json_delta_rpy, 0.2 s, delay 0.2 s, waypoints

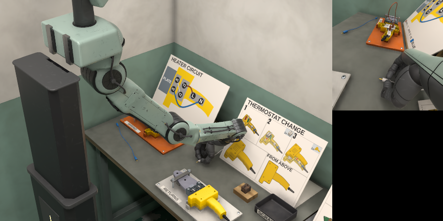R 579 33 -2, -38 3 -92, 27 96 -8, 0, tips 23 44 129, 25 67 130, 8 53 86, -14 48 77. Camera -674 -1139 1396, 56 62 -55, 74 -67 -1

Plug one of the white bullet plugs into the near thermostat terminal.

{"arm": {"position": {"x": -5.6, "y": 3.1, "z": 15.0}, "thumb": {"thumb_x": 0.2, "thumb_y": 4.6, "thumb_z": -1.7}, "index": {"index_x": 0.8, "index_y": -4.8, "index_z": -1.6}, "middle": {"middle_x": 0.0, "middle_y": 0.1, "middle_z": -6.4}, "ring": {"ring_x": 0.0, "ring_y": 0.5, "ring_z": -4.6}}}
